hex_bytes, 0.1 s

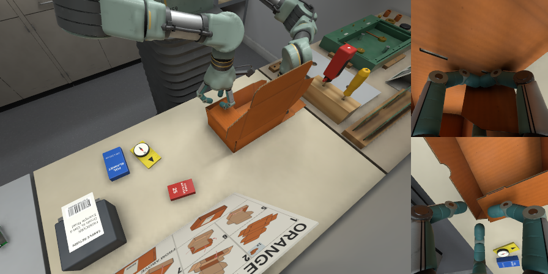R 43 479 457, -2 100 3, -36 2 -93, 35, tips 0 -31 140, 20 11 133, -20 11 134. L 244 578 465, -13 97 -22, 99 13 0, 1, tips 0 8 128, 6 -2 128, -10 -7 130. Base. Camera 578, 1 84 55, 100 -1 0

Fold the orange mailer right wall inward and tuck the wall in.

7CC83A7FE7FC80A57797B8008097ED800800800800800800800800800800800800FD5800800800800800800800800800800800800
